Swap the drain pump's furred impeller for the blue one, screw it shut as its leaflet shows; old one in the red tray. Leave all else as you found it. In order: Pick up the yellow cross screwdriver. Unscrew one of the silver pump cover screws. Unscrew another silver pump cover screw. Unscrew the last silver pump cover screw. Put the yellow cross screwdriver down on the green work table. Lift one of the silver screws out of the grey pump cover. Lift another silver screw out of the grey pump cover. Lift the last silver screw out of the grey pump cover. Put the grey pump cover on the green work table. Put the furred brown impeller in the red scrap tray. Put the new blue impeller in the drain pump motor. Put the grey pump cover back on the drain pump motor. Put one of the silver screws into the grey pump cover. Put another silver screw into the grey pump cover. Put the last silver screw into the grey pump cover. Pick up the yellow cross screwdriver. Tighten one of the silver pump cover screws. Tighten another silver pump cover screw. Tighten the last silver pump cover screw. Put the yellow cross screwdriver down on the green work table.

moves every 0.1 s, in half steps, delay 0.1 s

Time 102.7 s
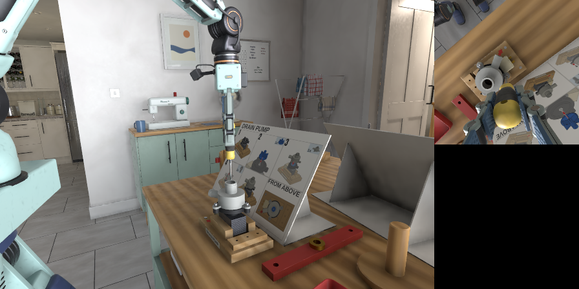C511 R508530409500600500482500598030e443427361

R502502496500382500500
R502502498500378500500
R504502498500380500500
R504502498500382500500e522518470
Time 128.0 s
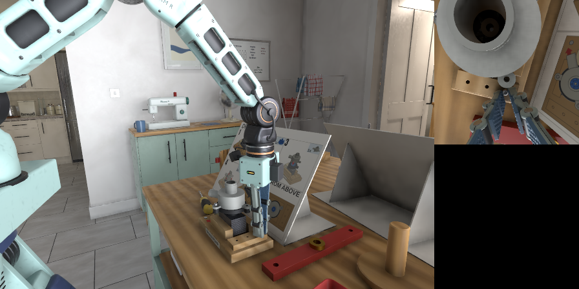C511 R524582382500600500555500583016e466451359

hold
hold
R500470500
R500434500
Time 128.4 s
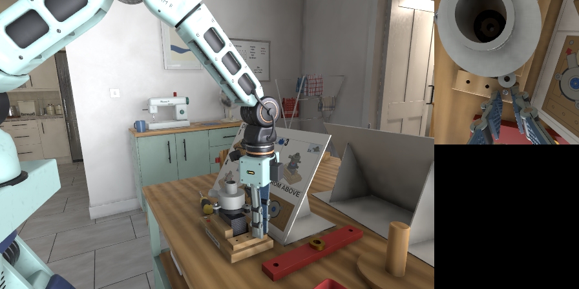C511 R524582382500600500555500583018e466450359

R500404500
R498394500500498500500
R498390504500490500500
R494398512500476502500
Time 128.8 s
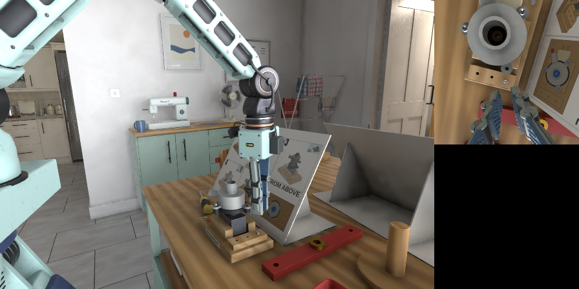C511 R524564382501600500555500584018e458440357

R488430528500444502500e478476486
R480466542500412502500e492490486
R475490546500398502500e500500490
R473498548500396500500e504504492
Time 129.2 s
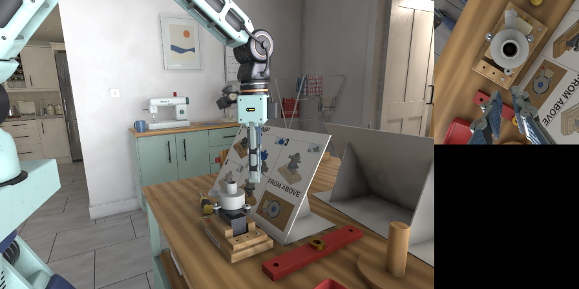C511 R521548388500600500519500598018e453434355

R471502548500396500500
R471502548500396500500
R471502546500396502500
R471502546500396502500
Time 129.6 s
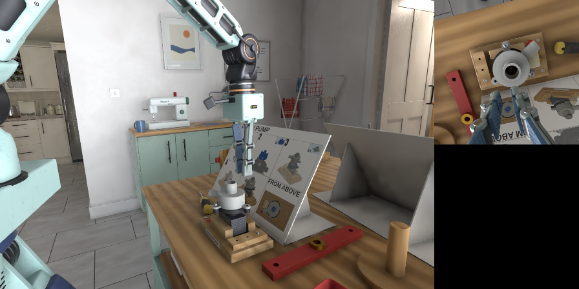C511 R515548398501600500444500583018e453435354

R469508546500394500500
R472522542500402500500e518518494
R480546528500434500500e528528496
R492560512500468500500
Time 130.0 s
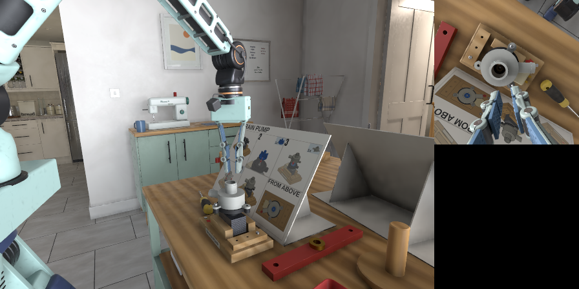C511 R509550408500600499402500521018e456437353

R498542504
R500516502502498500500
R500500500
hold
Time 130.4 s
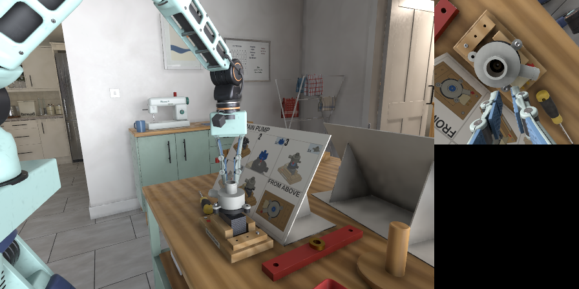C511 R508559410500600500400500506018e460442354

hold
hold
R502522502
R504544504
R504542504
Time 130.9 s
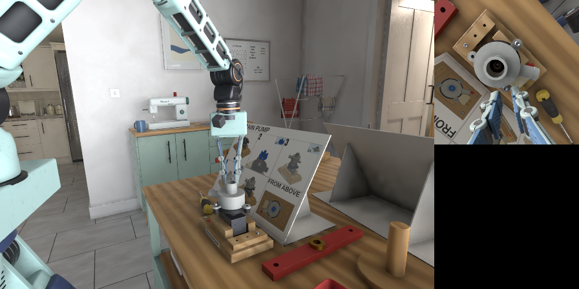C511 R508560410500600500400500506018e461442354

R502524502
R500510500
hold
hold
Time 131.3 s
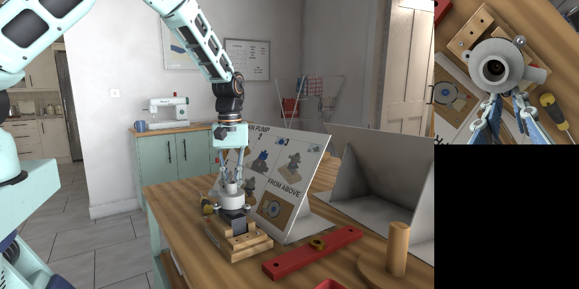C511 R508567410500600500400500506018e463446355

hold
R500500500498500500482
hold
R500500500500500500500
hold
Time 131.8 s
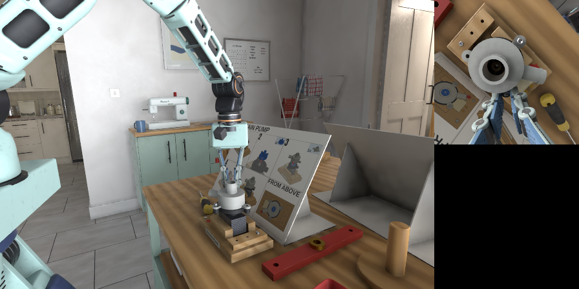C511 R508567410500600499400500506009e463446356

hold
hold
hold
hold
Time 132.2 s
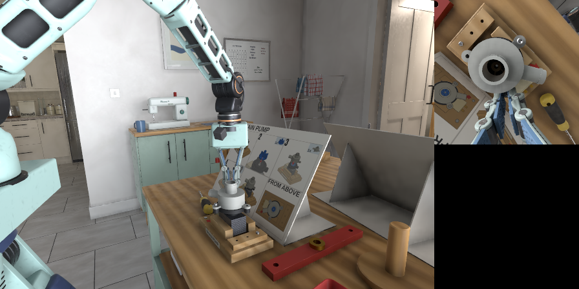C511 R508567410500600500400500506007e463446355

R500454500
R500412496500498500500
R506408468500492500500
R515434440500484502500
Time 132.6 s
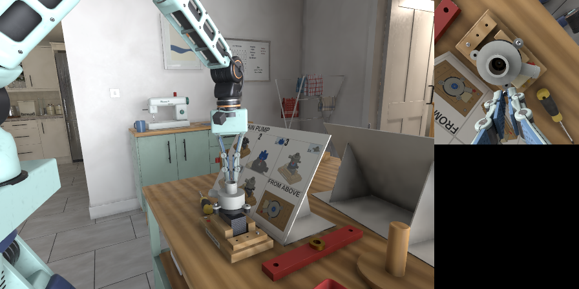C511 R508555409501600500400501505007e459441354

R525464412500476504500
R527492400500474502500e493502434
R527524404500476500500e503514438
R523550420500478500500
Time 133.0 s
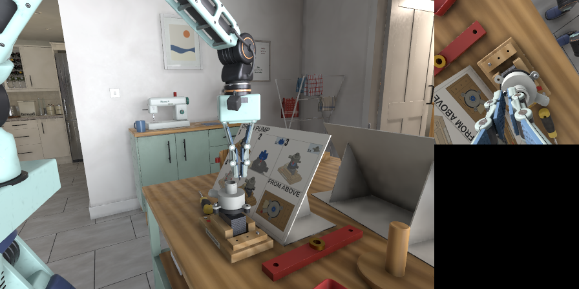C511 R513549390500600500401500488007e455437342

R515580452
R504602484498496500500
R500612500
R500602502
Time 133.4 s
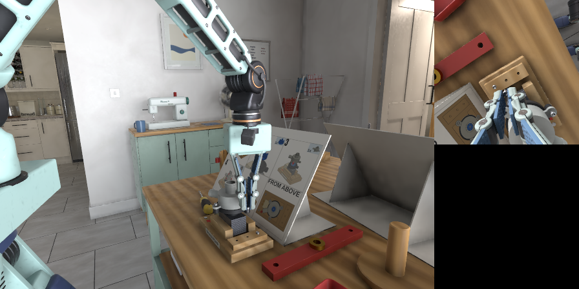C511 R516567382499600500402499480007e461445336

R500564498
hold
R498498500
hold
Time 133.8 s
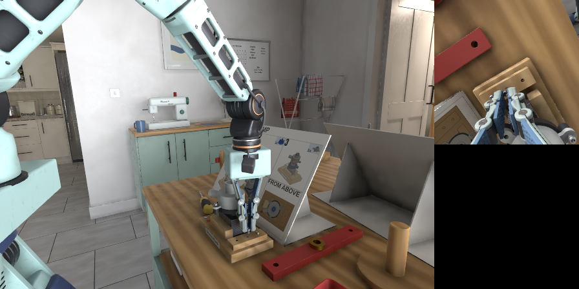C511 R516578382500600500402500480007e466452338

R500502500
R498506500
R496512500
R496514500
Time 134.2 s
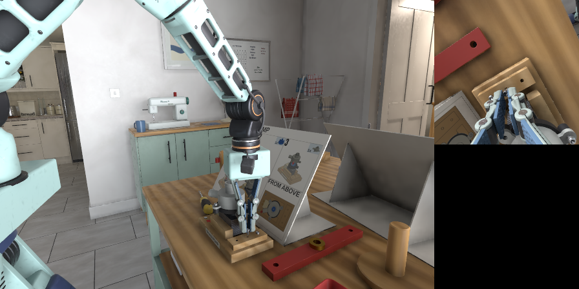C511 R515579382500600500402500480007e466452338

R500510502
R500506502
hold
R500500500
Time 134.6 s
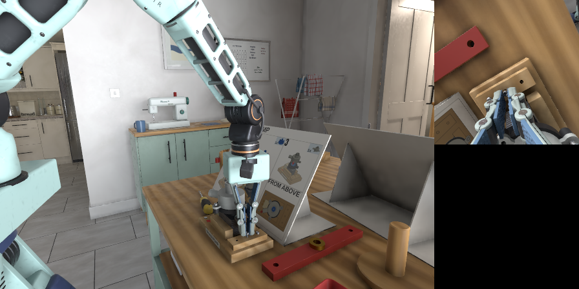C511 R515581382500600500402500480007e467453339

hold
hold
R500504500
R500510500
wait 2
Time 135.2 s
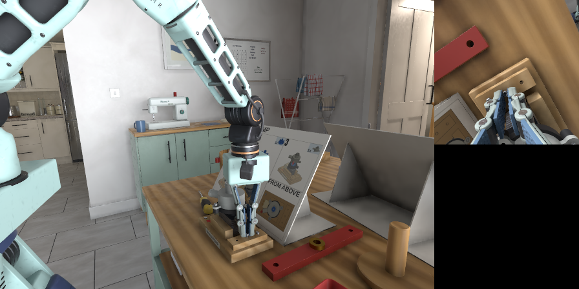C511 R515582382500600500402500480007e467453339

hold
R500500500500500500510
hold
hold
